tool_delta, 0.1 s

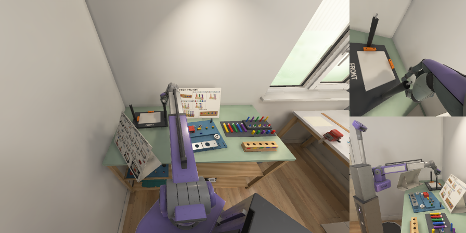R -94 646 854, 0 100 0, -63 0 78, 0, tips 2 37 121, 28 59 121, 6 35 80, -8 31 74, -18 32 65. Base. Head -49 44. Camera 1667, 0 69 72, 100 0 0

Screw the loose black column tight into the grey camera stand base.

R500500500t512510498i495492498m500500500r500500500l500500499 B500500500
